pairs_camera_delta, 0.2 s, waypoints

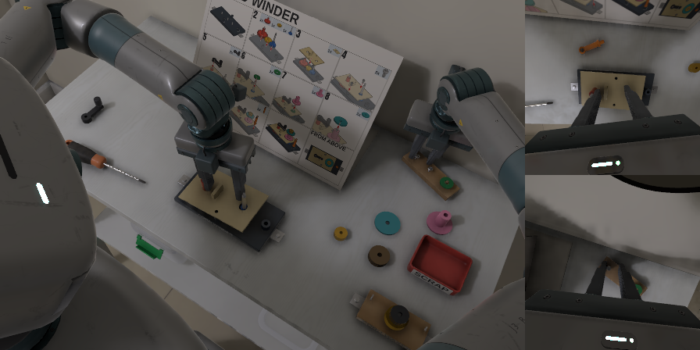R 348 -43 1009, 5 36 93, 92 35 -18, 28. L -75 25 912, 4 53 85, 93 28 -22, 55. Base. Camera 850, 3 -53 -85

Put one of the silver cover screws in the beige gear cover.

R: position x=-4 y=-2 z=-3 rotation rx=+0.0 ry=+0.0 rz=-0.1 grip=-28 | L: position x=-11 y=-8 z=-1 rotation rx=+0.9 ry=-2.6 rz=-7.0 grip=+6 | base forward=+0 left=+0 turn_left=+0.1
